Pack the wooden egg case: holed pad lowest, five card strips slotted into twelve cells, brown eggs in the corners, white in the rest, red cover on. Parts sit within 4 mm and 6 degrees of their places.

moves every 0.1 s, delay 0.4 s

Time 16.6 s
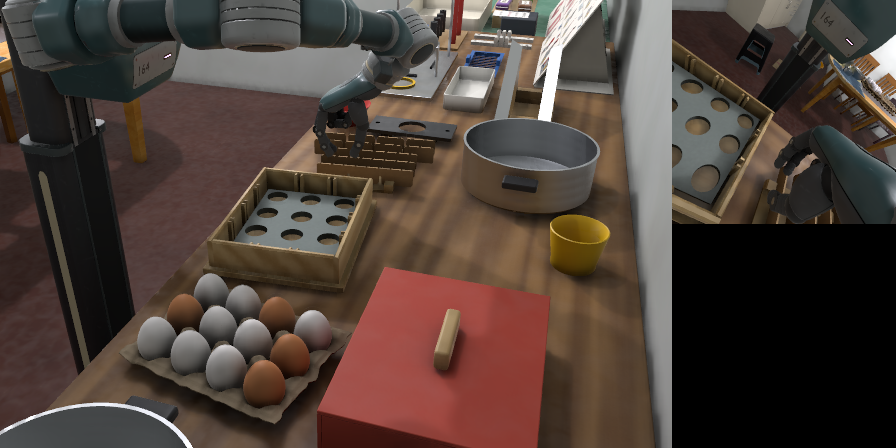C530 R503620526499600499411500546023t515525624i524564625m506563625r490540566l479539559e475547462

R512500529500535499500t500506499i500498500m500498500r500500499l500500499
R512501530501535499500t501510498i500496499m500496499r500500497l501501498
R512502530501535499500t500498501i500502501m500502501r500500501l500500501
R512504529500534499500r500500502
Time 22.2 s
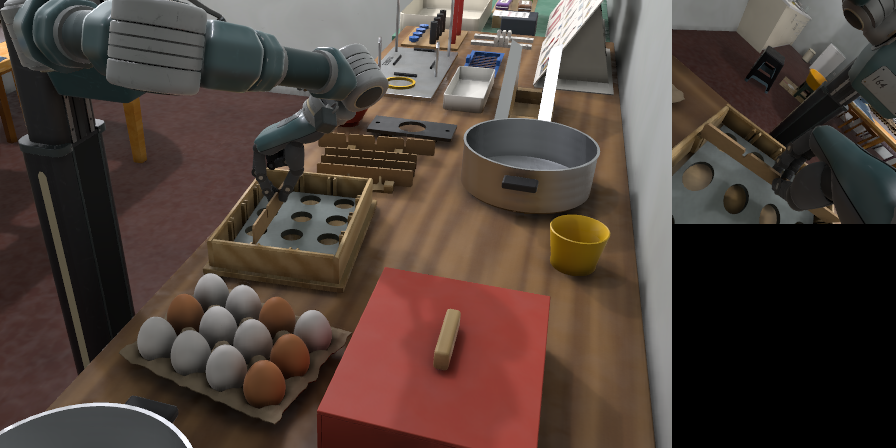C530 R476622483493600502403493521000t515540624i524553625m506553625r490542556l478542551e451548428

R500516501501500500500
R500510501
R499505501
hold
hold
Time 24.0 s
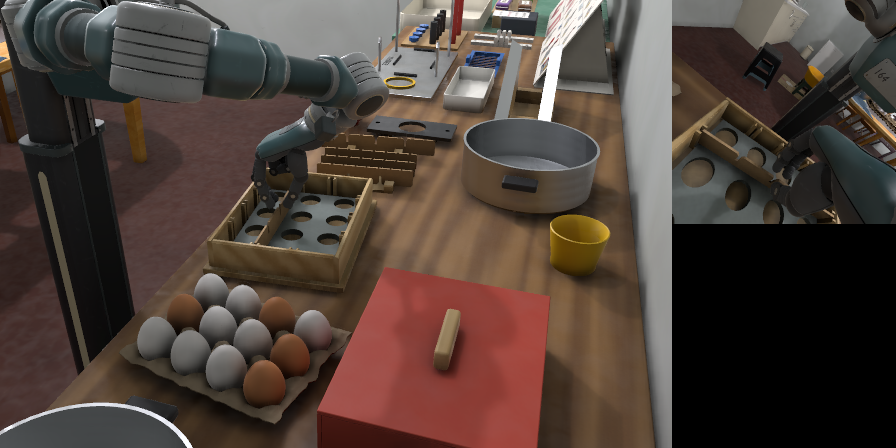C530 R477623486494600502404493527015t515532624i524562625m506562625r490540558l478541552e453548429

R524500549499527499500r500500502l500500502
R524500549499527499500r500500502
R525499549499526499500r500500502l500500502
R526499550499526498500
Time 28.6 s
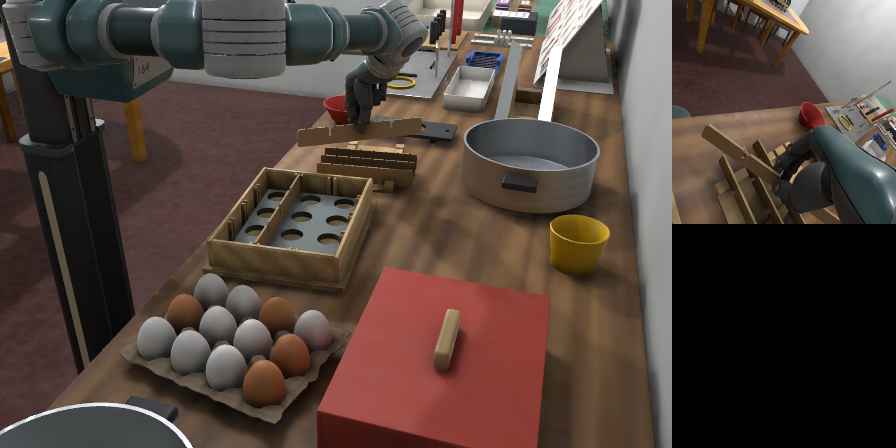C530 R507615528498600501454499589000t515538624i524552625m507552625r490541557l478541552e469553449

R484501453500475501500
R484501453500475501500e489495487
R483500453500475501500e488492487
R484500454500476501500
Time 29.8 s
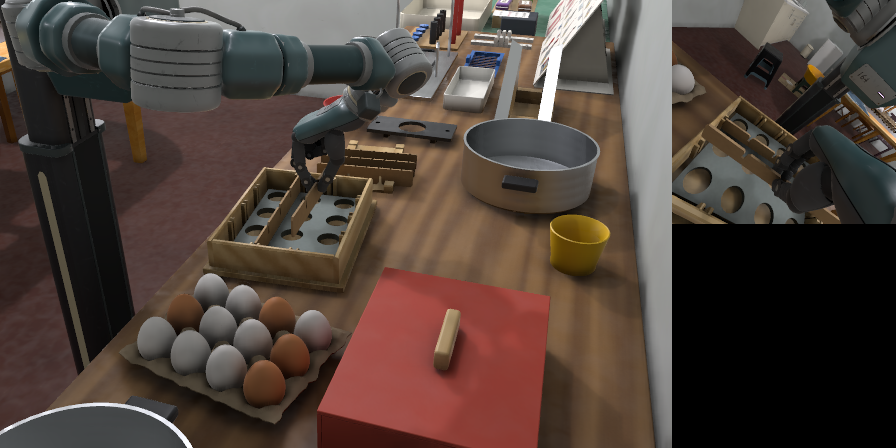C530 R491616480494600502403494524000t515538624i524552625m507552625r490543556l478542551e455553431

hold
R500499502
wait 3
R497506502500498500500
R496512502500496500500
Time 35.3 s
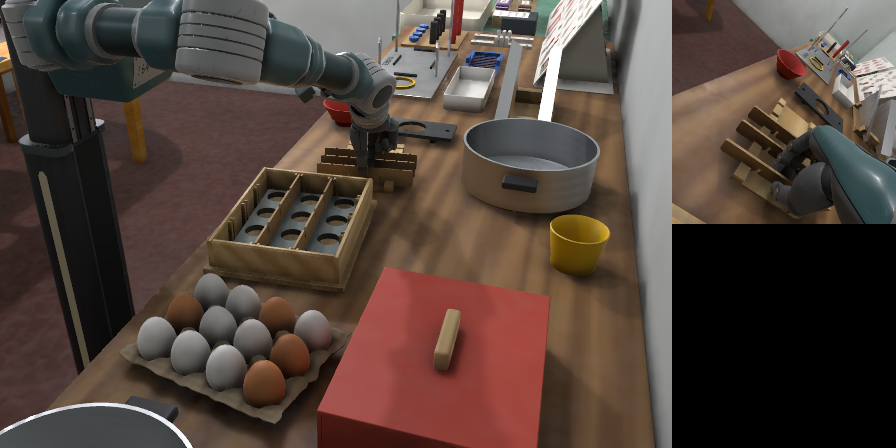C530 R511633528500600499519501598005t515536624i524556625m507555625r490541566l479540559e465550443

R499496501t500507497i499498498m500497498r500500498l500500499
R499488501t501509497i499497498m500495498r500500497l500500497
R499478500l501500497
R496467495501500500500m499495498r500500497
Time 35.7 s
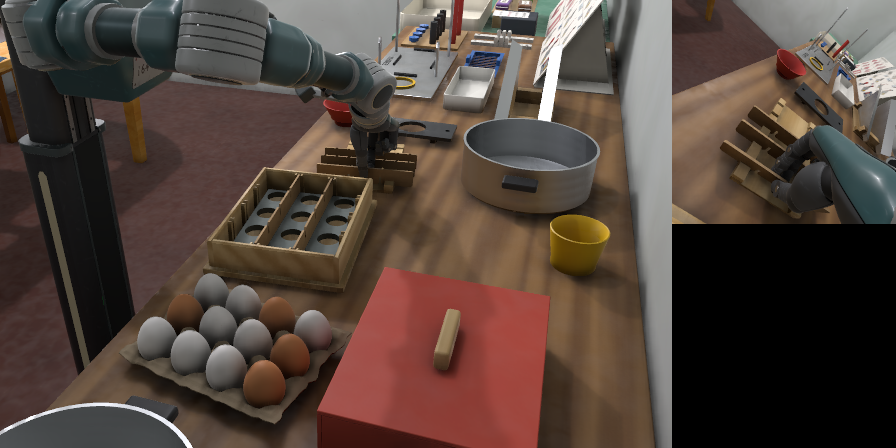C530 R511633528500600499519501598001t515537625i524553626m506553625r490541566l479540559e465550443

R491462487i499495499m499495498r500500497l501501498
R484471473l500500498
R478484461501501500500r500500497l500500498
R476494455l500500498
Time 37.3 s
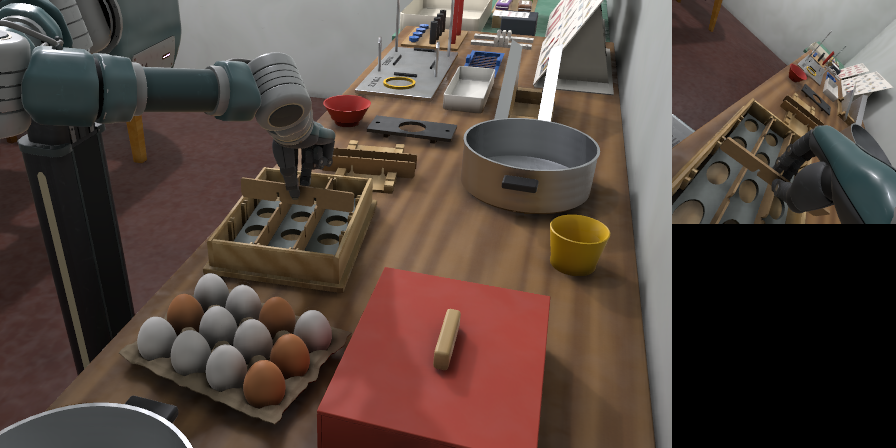C530 R482616472501600506523494597000t515538624i524552626m506552625r490542556l478542551e408552408

hold
R499500501
R499504503500498499500
R500508504500496499500
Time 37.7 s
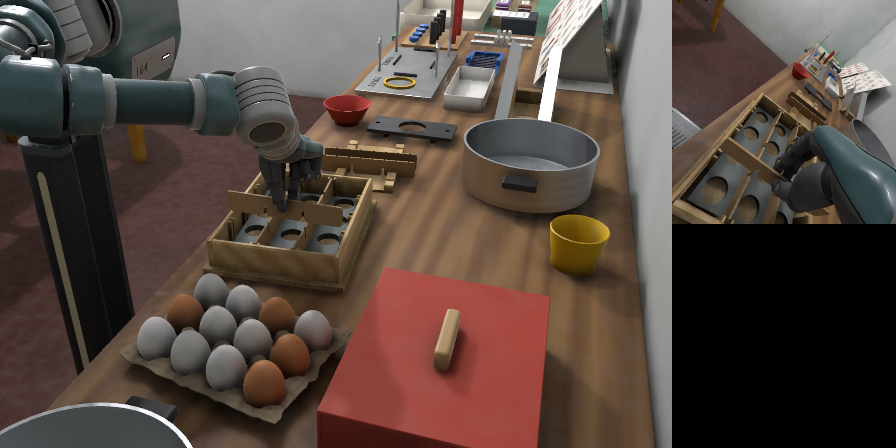C530 R480617467501600506523494597000t515538624i524552626m506552625r490542556l478542551e404553408

R500511504500497500500
R500511504
hold
R499501501
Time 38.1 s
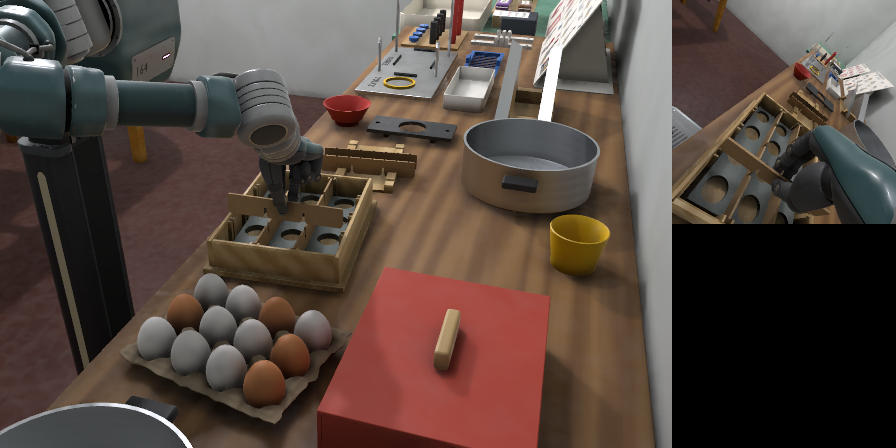C530 R480619468501600506520494598000t515538624i524552626m506552625r490542556l478542551e405553408

R499500501
hold
R500501501
R500508501
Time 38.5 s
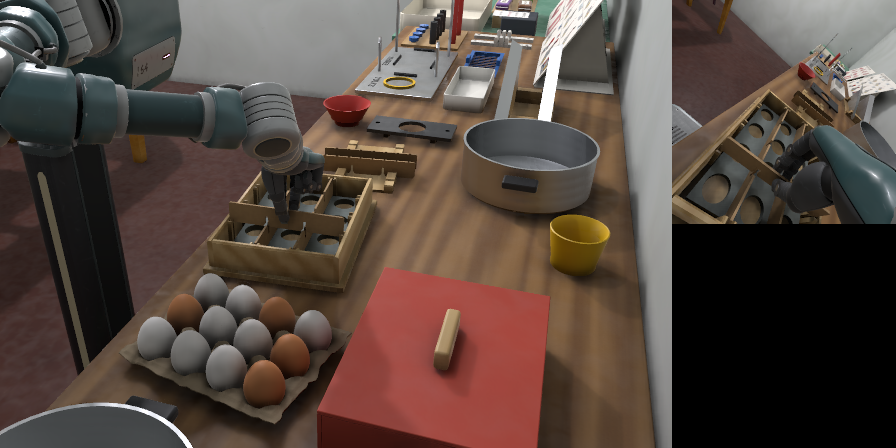C530 R480622468501600506519494598000t515538624i524552626m506552625r490542556l478542551e407554408

R499516501
R499516501
R500511501
R500505501
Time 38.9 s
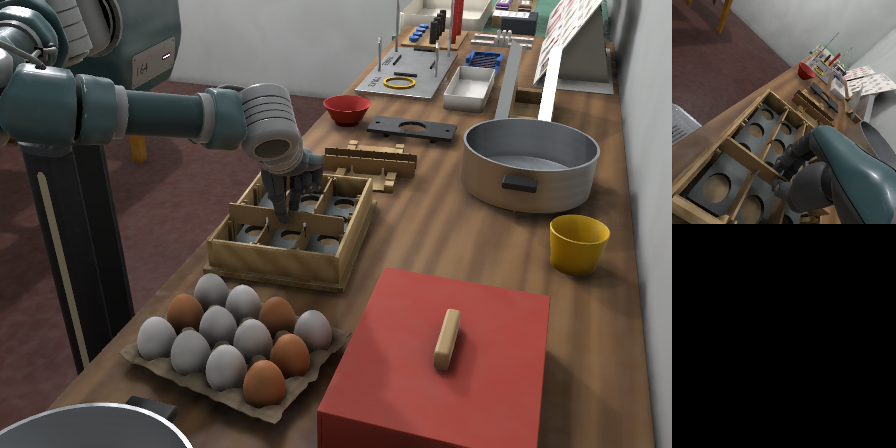C530 R480625468501600506519494598000t515538624i524552626m506552625r490542556l478542551e407554408

hold
hold
R499500502t500506498i499497498m500496498r500501500
R499501501t500502499i500499499m500499499
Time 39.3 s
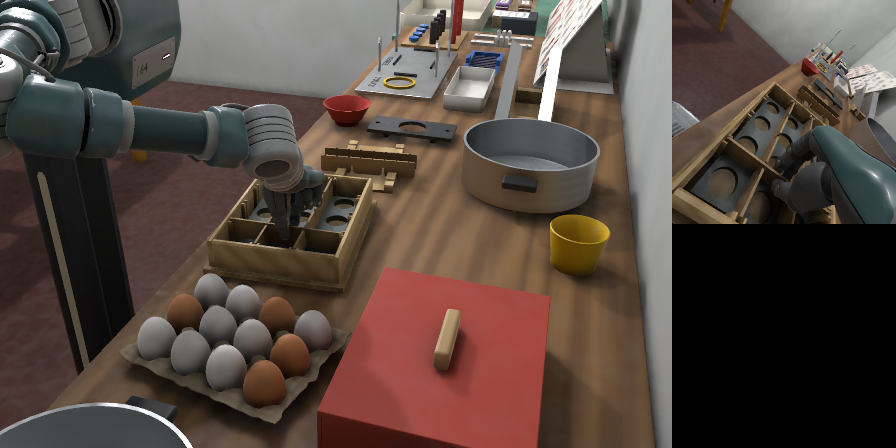C530 R480629468501600506519494598000t515538624i524552626m506552625r490542556l478542551e408556408

R499500501t500499500i500501500m500501500r500499500
R499499501t500499500i500501500m500502500r500499500
R499498502t500498500i500502500m500502500
R500495502t500498500i500503500m500503500
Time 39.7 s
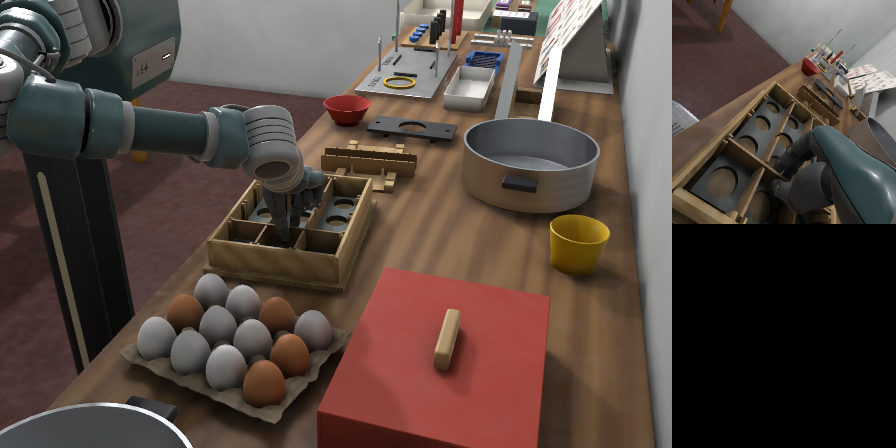C530 R480629468501600506519494598000t515538624i524553625m506552625r490543556l478542551e408556408

R500487503t500494500i500507500m500507500r500500501l500499501
R502480507t500493500i500510500m500510500r500498503
R509481522t500495500r500499506l501498505
R517487538499500500500i500504500l501499503e534486508
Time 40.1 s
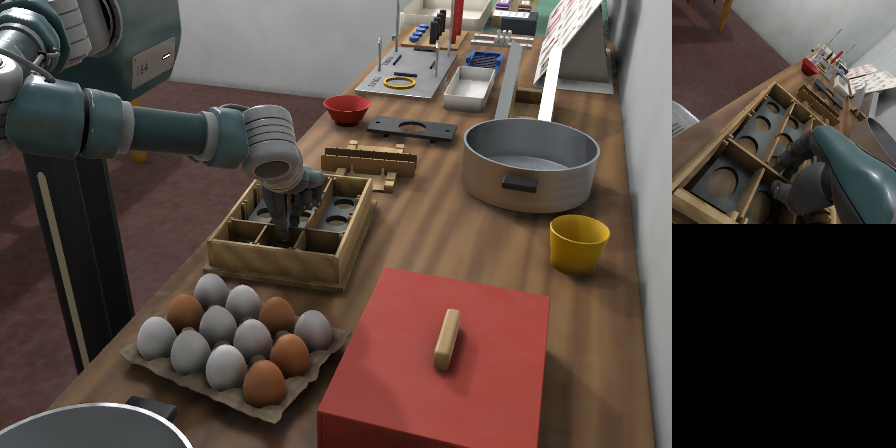C530 R480628468501600506519494598004t515536624i524555625m506554625r490542556l478542551e408556408

R522493547r500500503l501499506
R523497549499500500500r500500502
R522499549499500500500r500500502l500499504
R522500549499500500500r500500502l500500502
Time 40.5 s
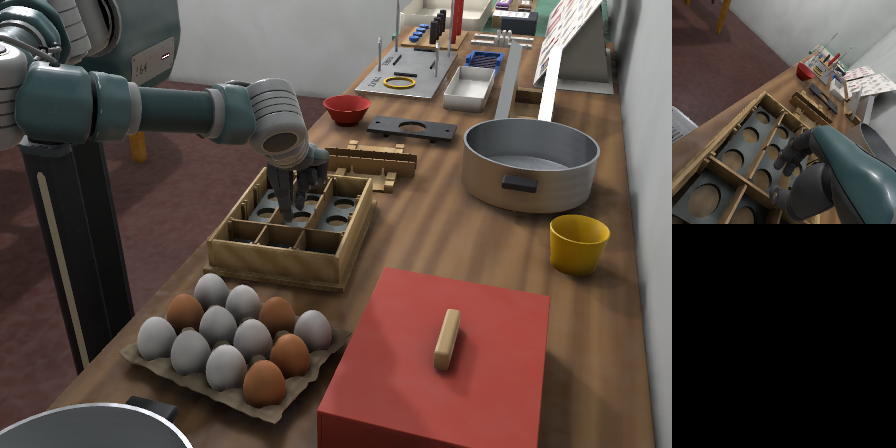C530 R484621477501600505520495598020t515530624i524564625m506564625r490540561l479540555e415552410

R523500549499500500500r500500502l500500501
R523499549499500500500r500500502
R522499549
R522500549499500500500
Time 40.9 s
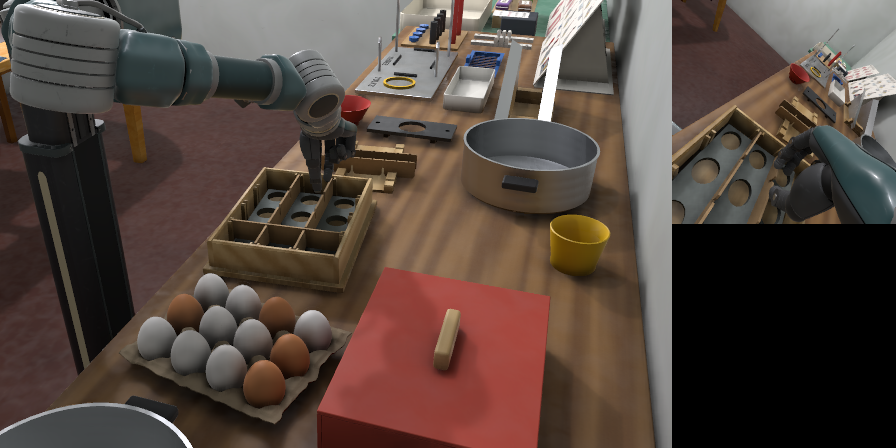C530 R494620498500600503519497598020t515529624i524564625m506564625r490540564l479539559e437547419

R522502549
R521504547499500499500
R517509538
R512513527
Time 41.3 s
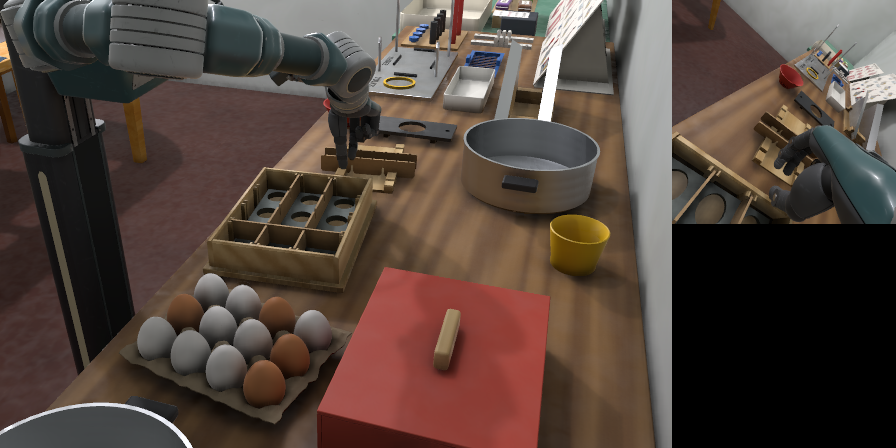C530 R505620519499600501519499598020t515529624i524564625m506564625r490540566l479539559e456544434

R506510513500500500500
R501504504
hold
hold
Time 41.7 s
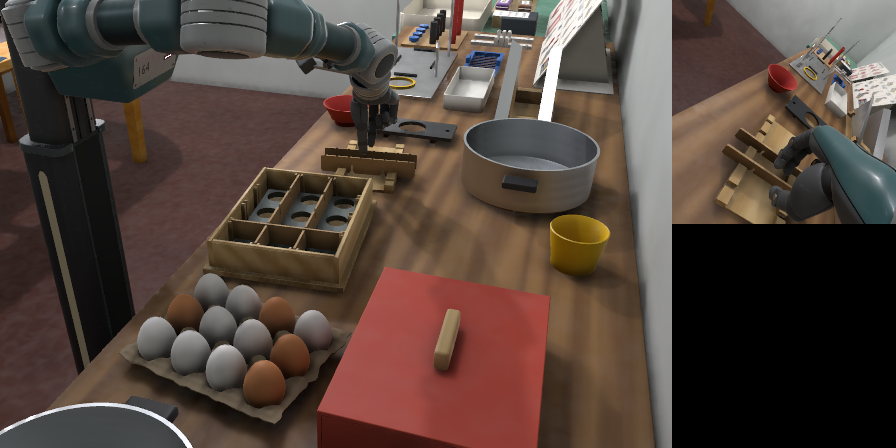C530 R513624535500600500519500598020t515529624i524564625m506564625r490540566l479539559e468545448

R499509501499501499500t500502500i500498500m500498500
R499517502t500504500i500496500m500495500
R499518503i500496500
R500513502t500503500i500495500m500495500
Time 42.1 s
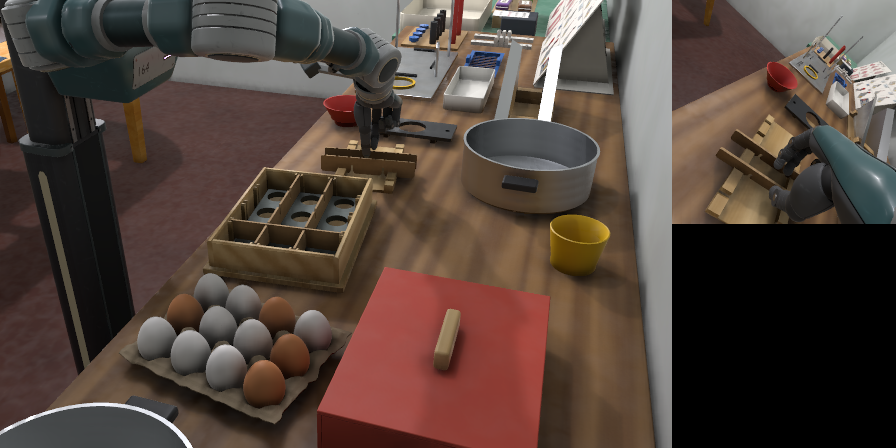C530 R513625536499600500519500598020t515529624i524564625m506564625r490540566l479539559e469546449

R499507501t500503500i500495500m500495500
Rt500503500i500495500m500495500
Rt500503500i500495500m500495500
Rt500503500i500495500m500495500
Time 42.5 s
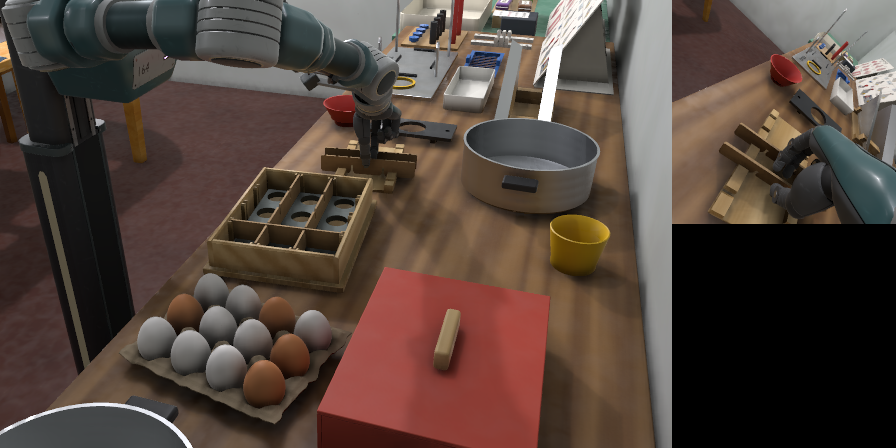C530 R513632537500600499520500598012t515533624i524560625m506559625r490540566l479539559e470549451

Rt500503500i500495500m500496500
Rt500502500
R500499501t500504499i499499499m500498499
R500497501t501508497i498497498m500497497r500500497l500500498
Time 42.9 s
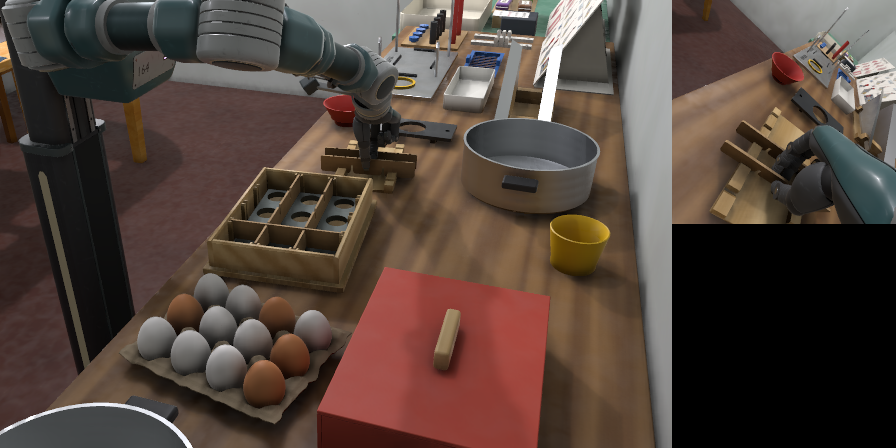C530 R513633537500600500520500598002t515536624i524554626m506553626r490540566l479539559e470549451

R499489501t501510496m500496497l501500497
R498480500t501510497i499495499m499495498r500500497
R497469497i499495498r500500497l501501497
R493464491t500508498i499494498m499495498
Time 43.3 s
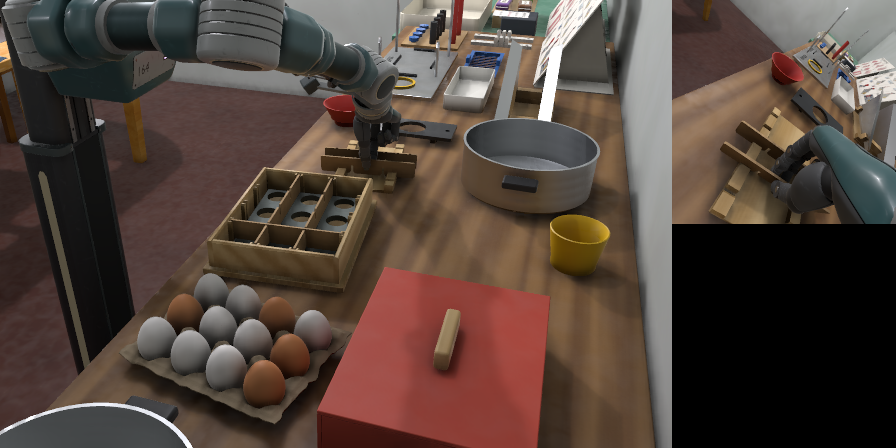C530 R513632536500600499519500598000t515537624i524552625m506552625r490540565l479539559e470548451

R486471477501501500500r500500497l500500498
R480483464t501509497r500500497l500500498
R477492458502501500500
R476498458r500501497l500501498
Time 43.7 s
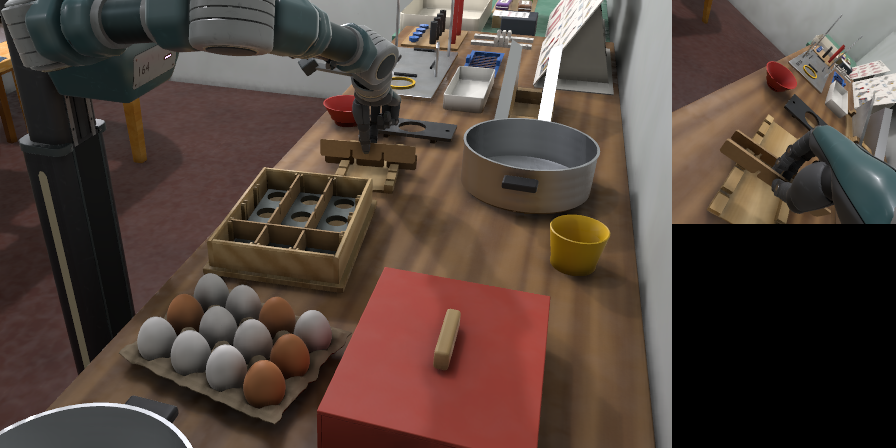C530 R512620534500600499520500598000t515538624i524552625m506552625r490540561l479540555e466541447

R476500458501501500500
R476500459
R476500458501500500500r499501499l500501499
R476500458501501500500
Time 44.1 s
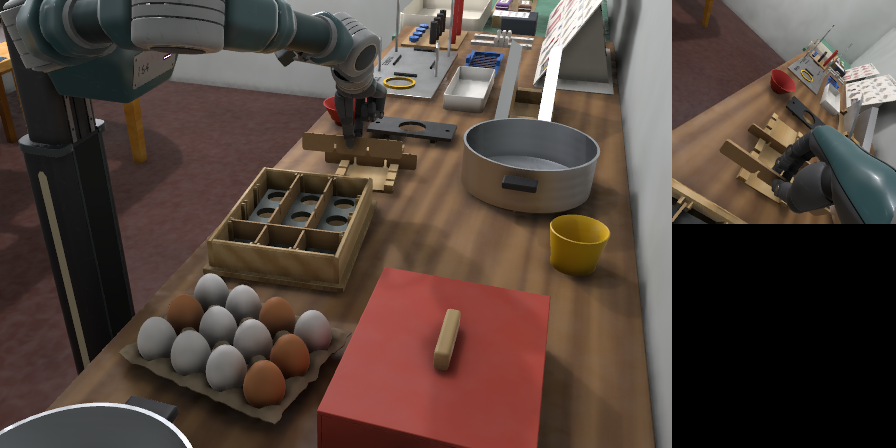C530 R502615517501600502521498598000t515538624i524552625m506552625r491540558l479540553e452540431

R476501458
R477501460501501501500r500501499
R480503466
R485504475500500500500
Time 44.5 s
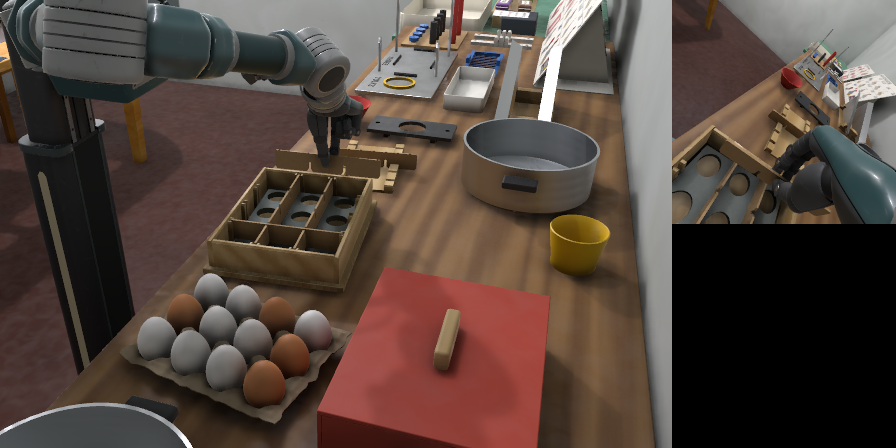C530 R492615498502600504523495597000t515538624i524552625m506552625r490542557l478542552e433544417

R492503487
hold
hold
hold
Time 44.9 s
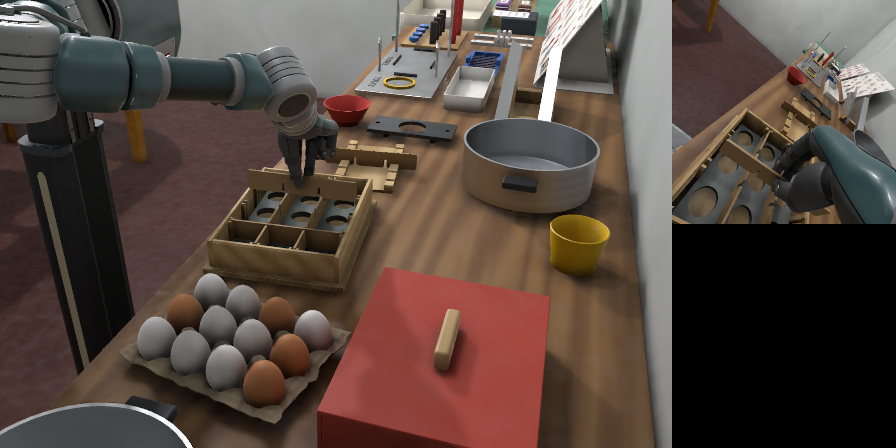C530 R483617483502600506524494597000t515538624i524552625m506552625r490542556l478542551e416549410

R499504502501499500500
R499508503503498500500
R500511503
R500510504
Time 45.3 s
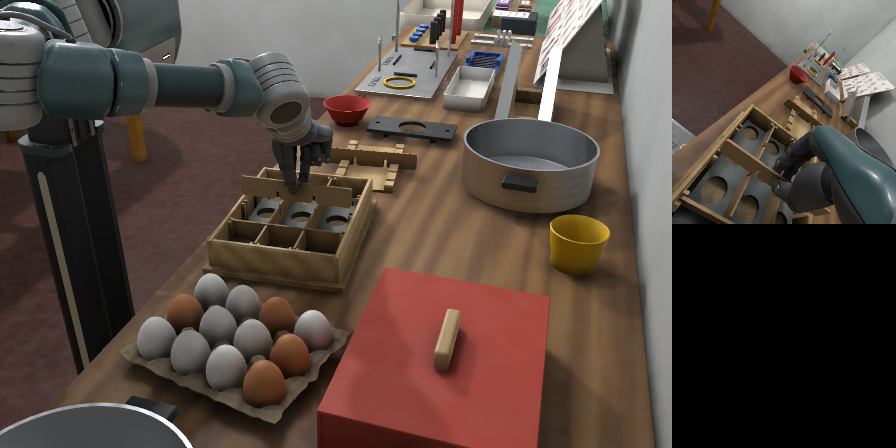C530 R483617482501600505524494597000t515538624i524552625m506552625r490542556l478542551e415549410

R500506503
R499502502
hold
hold
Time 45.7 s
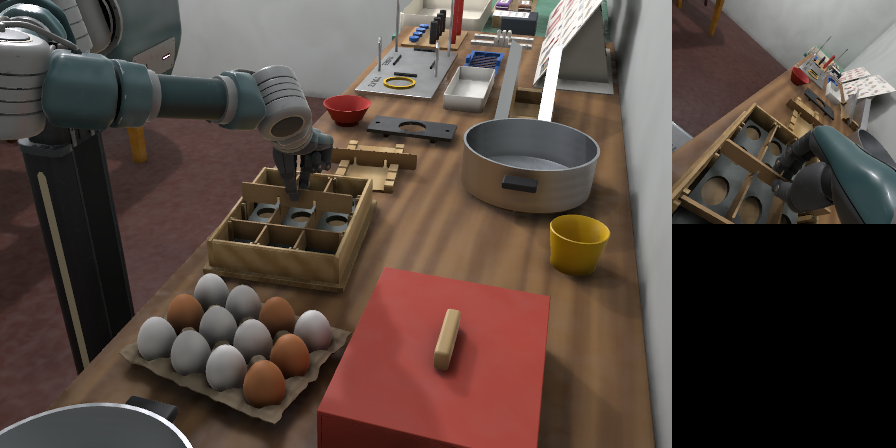C530 R483622483501600508522492597000t515538624i524552625m506552625r490542556l478542551e416552410

R500509501
R500517501
R500517500
R499511501
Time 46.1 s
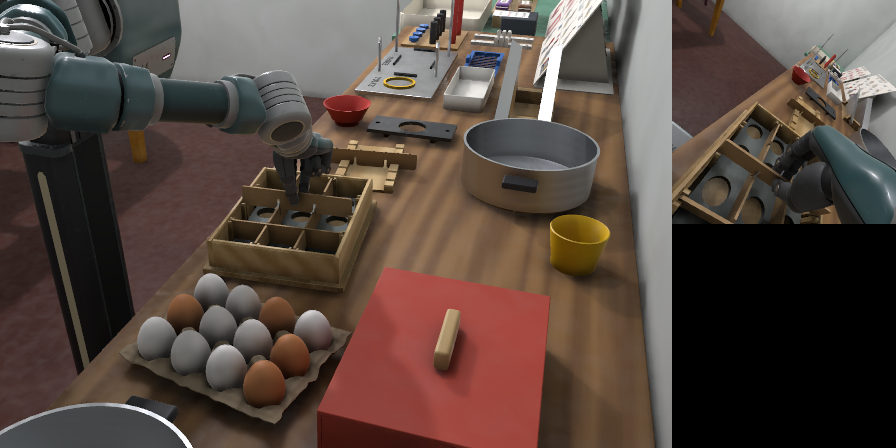C530 R483622483501600508522492597000t515538624i524552625m506552625r490542556l478542551e416552410

R499505501
hold
hold
hold
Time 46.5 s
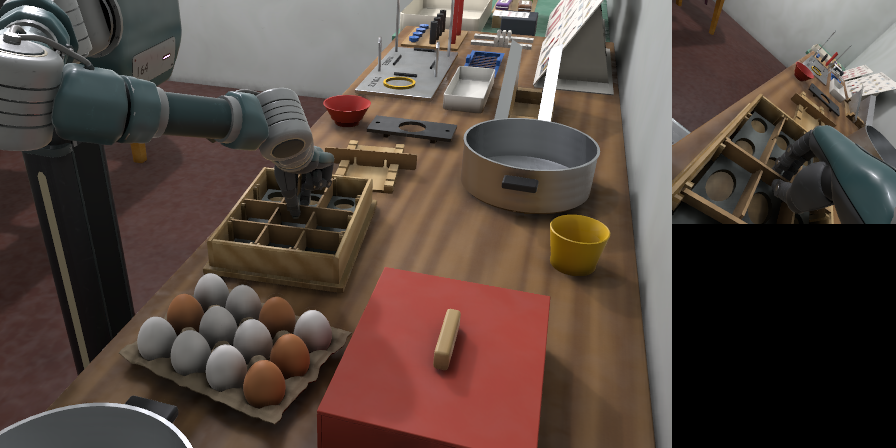C530 R483628482501600508522492597000t515538624i524552625m506552625r490542556l478542551e418555410

R499500502t500504499i499498499m500498499
R499501502t499500500i500499500m500499500
Rt500499500i500501500m500501500
R499500501t500499500i500502500m500502500
R499498501t500498500i500503500m500503500
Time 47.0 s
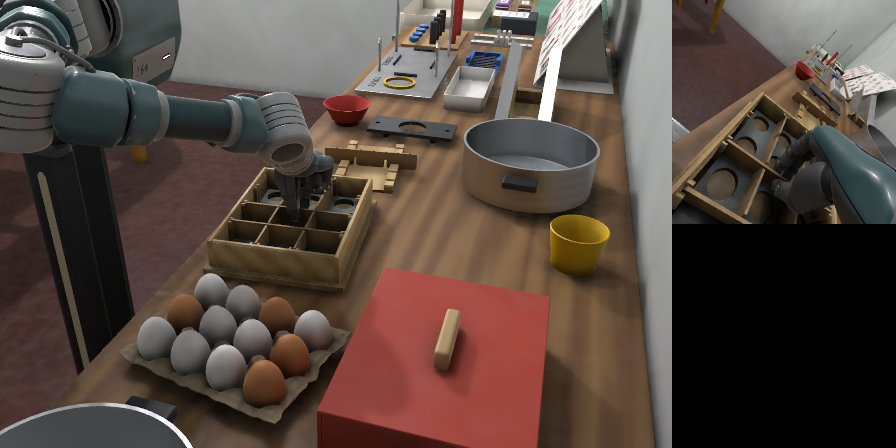C530 R483629482501600508522492597000t515538624i524552625m506552625r490542556l478542551e418555410

R500495501t500497500i500503500m500503500
R500488502t500491500i500510500m500510500r500500503l500499501
R501482506t500494500r500499504l501497503
R508482520499499500500m500507500r500497504l501498505e517487506
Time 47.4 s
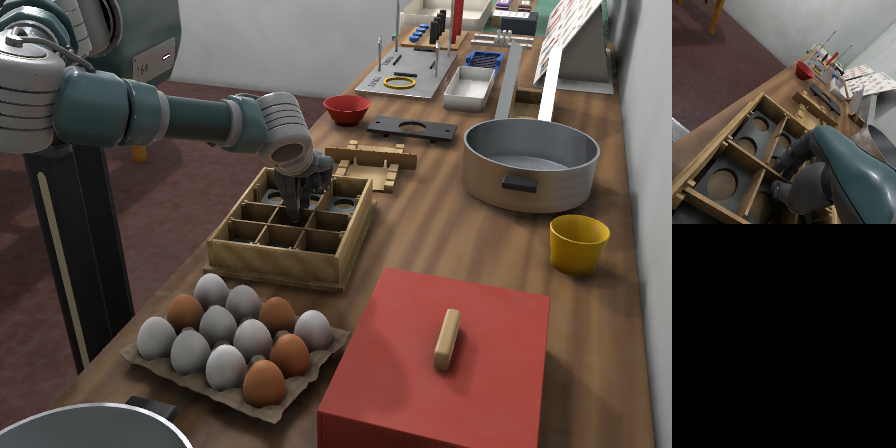C530 R483628482501600508522492597004t515536624i524555626m506554626r490542556l478542551e418555410

R516486535r500499505l500499503
R521492543498500500500l500500502
R522496546498500500500r500500504l500500502
R522498546r500500502
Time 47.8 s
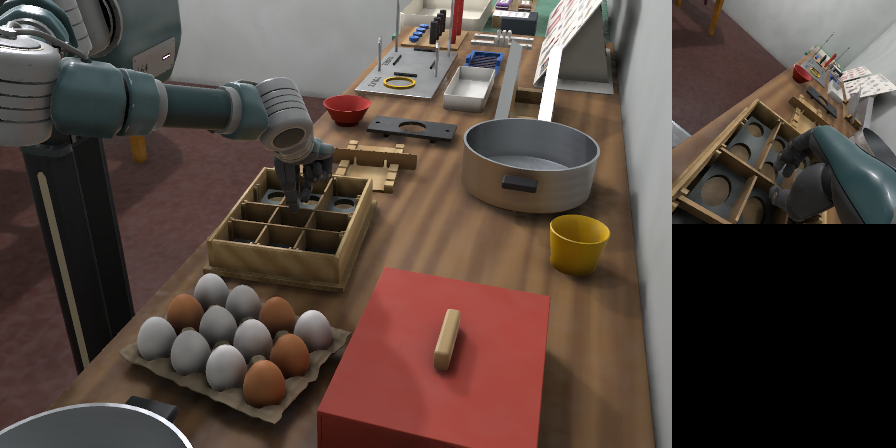C530 R484622486501600508521492597019t515529624i524563626m506563625r490541560l479539554e420551411

R522499546499500500500r500500502l500500502
R521500546498499500500r500500502
R521499546l500500502
R521499546499500500500
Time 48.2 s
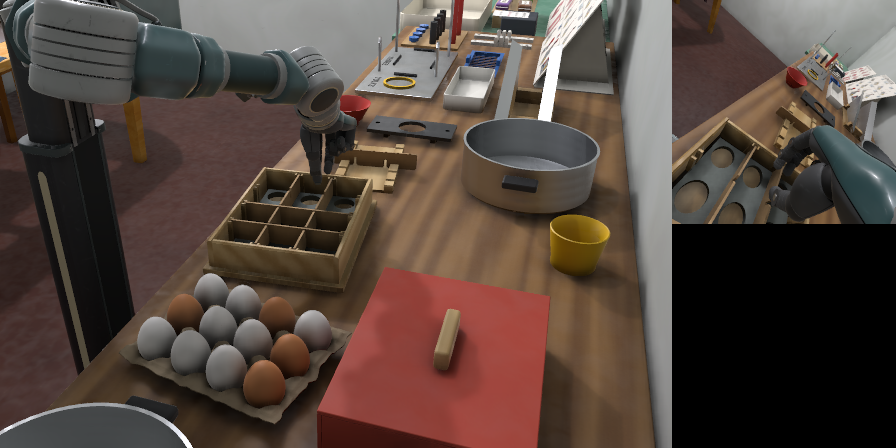C530 R496620507500600505521495598020t515529624i524564626m506564625r490540564l478539557e440546421

R521500546499500500500l501500501
R522502546498500500500
R521505544
R516510535499500499500
